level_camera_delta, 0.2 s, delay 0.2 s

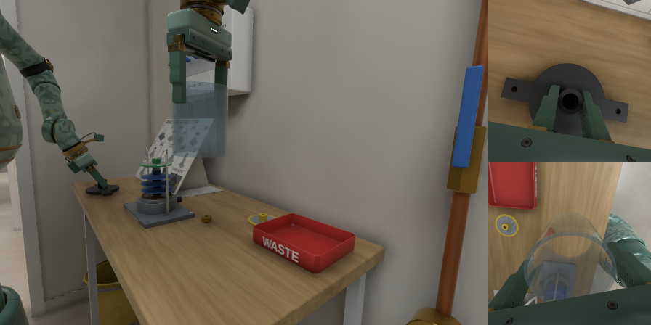R -74 -45 438, -1 100 1, -51 0 -86, 95. L -482 207 841, 41 85 33, 63 -1 -77, 27. Base. Camera 240, 0 14 99, 100 -3 0

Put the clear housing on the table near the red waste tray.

R517611477500500500494 L500501500500500500490 B500500500
